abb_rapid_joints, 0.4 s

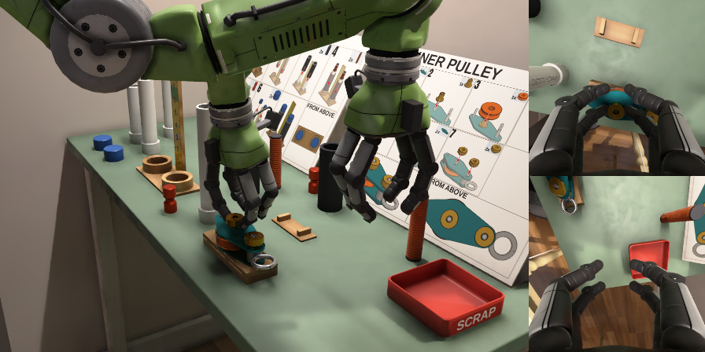R joints 1 9 24 74 129 136 112, 534 -204 160, 0 0 -100, 96 28 0, 36, tips 19 -26 147, 18 26 147, -18 26 146, -18 -26 147. L joints -43 -8 26 76 134 114 -48, 382 -36 70, 11 8 -99, 61 -79 0, 19, tips 18 17 147, 18 -17 146, -18 -19 147, -18 18 147. Torso joints 819. Base. Camera 325 -807 455, 10 92 -39, 99 -11 0
T_ROB_R: MoveAbsJ [0.7,9.4,23.8,73.7,129.2,135.6,112.2], vmax, fine, tool0;
T_ROB_R: g_MoveTo 36.0;
T_ROB_R: Set_thumb [18.7,-26.4,147.0];
T_ROB_R: Set_index [18.4,25.6,146.5];
T_ROB_R: Set_middle [-18.4,26.3,146.5];
T_ROB_R: Set_ring [-18.4,-26.1,146.8];
T_ROB_L: MoveAbsJ [-43.0,-7.5,26.2,75.9,134.5,114.3,-47.7], vmax, fine, tool0;
T_ROB_L: g_MoveTo 18.6;
T_ROB_L: Set_thumb [18.4,17.1,146.9];
T_ROB_L: Set_index [18.4,-17.5,146.4];
T_ROB_L: Set_middle [-18.4,-19.1,146.8];
T_ROB_L: Set_ring [-18.4,17.7,146.7];
Set_torso [819.4];
Set_base [0.0,0.0,0.0];

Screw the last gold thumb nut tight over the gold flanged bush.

T_ROB_R: Set_thumb [18.7,-26.5,147.0];
T_ROB_R: Set_index [18.4,25.7,146.7];
T_ROB_R: Set_middle [-18.4,26.5,146.3];
T_ROB_R: Set_ring [-18.4,-25.6,146.6];
T_ROB_L: MoveAbsJ [-41.9,-11.3,29.2,76.5,142.2,106.0,-92.5], vmax, fine, tool0;
T_ROB_L: g_MoveTo 18.8;
T_ROB_L: Set_thumb [18.4,16.9,146.8];
T_ROB_L: Set_index [18.4,-17.7,146.5];
T_ROB_L: Set_middle [-18.4,-0.8,139.9];
T_ROB_L: Set_ring [-18.4,0.7,140.5];
Set_base [-0.1,0.1,0.0];
